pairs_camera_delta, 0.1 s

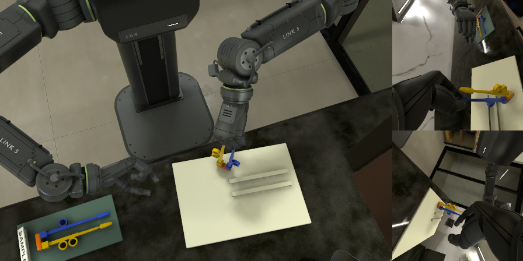R -104 124 775, 79 55 26, 47 -83 32, 10, tips 13 23 104, 13 56 106, 5 36 62, -8 34 56, -18 33 50. L 85 31 761, 35 60 72, 53 -76 37, 0, tips 18 -29 104, 14 -45 106, 6 -38 52, -9 -36 47, -19 -35 43. Base. Camera 898, 0 -40 -91

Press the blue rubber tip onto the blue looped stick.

R: position x=+0 y=+0 z=+0 rotation rx=+0.0 ry=-0.1 rz=+0.0 grip=+1 thumb thumb_x=+0 thumb_y=+1 thumb_z=+0 index index_x=+0 index_y=+0 index_z=+0 middle middle_x=+0 middle_y=+0 middle_z=+0 ring ring_x=+0 ring_y=+0 ring_z=-1 little little_x=+0 little_y=+0 little_z=+0 | L: position x=+0 y=+0 z=+1 rotation rx=+0.2 ry=+0.0 rz=+0.0 thumb thumb_x=+0 thumb_y=-13 thumb_z=-5 index index_x=+3 index_y=+14 index_z=-6 middle middle_x=+0 middle_y=+0 middle_z=+0 ring ring_x=+0 ring_y=+0 ring_z=+0 little little_x=+0 little_y=+0 little_z=+0 | base forward=+0 left=+0 turn_left=+0.0
